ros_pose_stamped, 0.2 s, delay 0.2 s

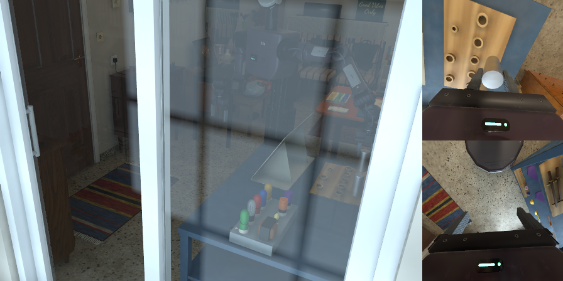R 373 -43 127, 0 0 -100, 0 100 0, 110. L 150 794 159, 0 1 -100, -62 78 1, 43. Base. Camera 1775 1716 961, -56 -73 -40, -80 60 3
right_pose: {position: {x: 0.3726, y: -0.0428, z: 0.1266}, orientation: {x: 0.000, y: -1.000, z: 0.001, w: 0.001}}
right_gripper: {position: 0.1100}
left_pose: {position: {x: 0.1504, y: 0.7939, z: 0.1589}, orientation: {x: -0.330, y: 0.944, z: 0.003, w: 0.000}}
left_gripper: {position: 0.0435}
base: {forward: 0.0000, left: 0.0000, turn_left: 0.000}

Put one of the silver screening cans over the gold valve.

right_pose: {position: {x: 0.3727, y: -0.0425, z: 0.1266}, orientation: {x: 0.000, y: -1.000, z: 0.000, w: 0.002}}
left_pose: {position: {x: 0.1445, y: 0.7737, z: 0.2398}, orientation: {x: -0.349, y: 0.937, z: -0.001, w: -0.001}}
left_gripper: {position: 0.0339}
